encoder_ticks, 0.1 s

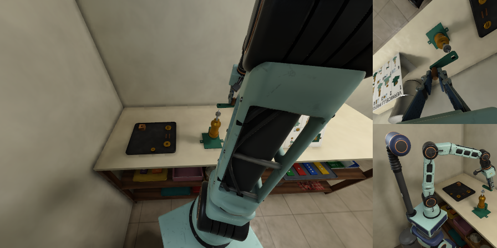R joints 34 4 -8 106 2 50 -3, 402 -321 1139, 26 -21 -94, 64 77 0, 19. Torso joints 359. Base. Head -22 45. Camera -5 104 1498, 66 -27 -71, -38 -93 0
2430,2092,1956,3257,2068,2623,2018,19,359,0,0,2048,1797,2559

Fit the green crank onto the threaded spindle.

2430,2089,1956,3265,2069,2618,2016,8,359,0,0,2048,1798,2558
